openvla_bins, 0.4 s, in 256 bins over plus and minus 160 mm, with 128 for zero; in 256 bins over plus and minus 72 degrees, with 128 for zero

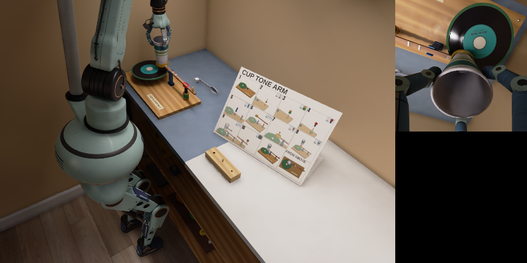R -177 -428 1452, -2 74 67, -40 -62 67, 68, tips 0 -41 146, 37 21 146, -37 21 146. Base. Camera 1716, 3 -73 -69

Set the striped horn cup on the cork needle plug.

128 128 129 128 128 128 124 128 125 128 130 130 129 125 129 128 128 128 128
